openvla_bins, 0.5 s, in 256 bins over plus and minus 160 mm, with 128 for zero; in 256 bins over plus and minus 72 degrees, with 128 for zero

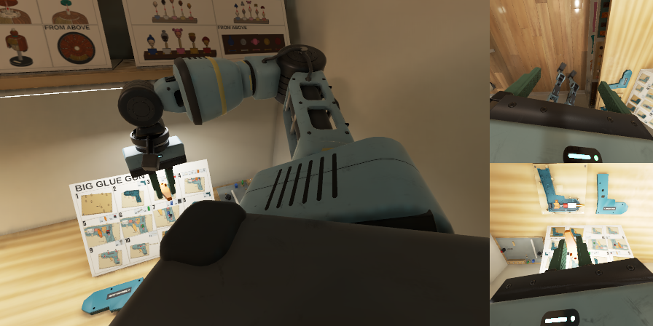R -187 65 482, -1 83 56, -84 29 -45, 19. L -475 295 -27, 0 83 56, -8 -55 83, 110. Base. Head -70 34. Camera 661, 0 -83 -55

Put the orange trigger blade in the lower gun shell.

150 204 155 128 128 128 30 128 128 128 128 128 128 255 128 128 128 128 128
